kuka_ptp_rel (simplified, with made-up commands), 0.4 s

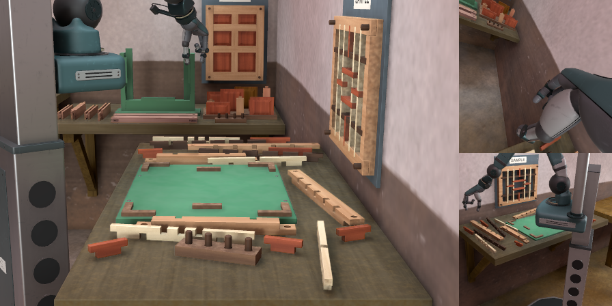R joints -18 13 131 -3 8, 501 167 250, 1 9 -100, 98 21 2, 30, tips 15 16 125, 15 78 125, 6 44 75. Torso joints 717. Base. Camera -576 -1487 413, 58 79 -22, 81 -59 1

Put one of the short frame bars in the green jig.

PTP_REL {A1 14.29, A2 1.12, A3 4.89, A4 -7.10, A5 5.01}
GRIP(25.3)
SET_thumb({thumb_x 0.4, thumb_y 3.8, thumb_z -1.0})
SET_index({index_x 0.6, index_y -7.9, index_z -1.0})
SET_middle({middle_x 0.0, middle_y 0.0, middle_z -1.0})
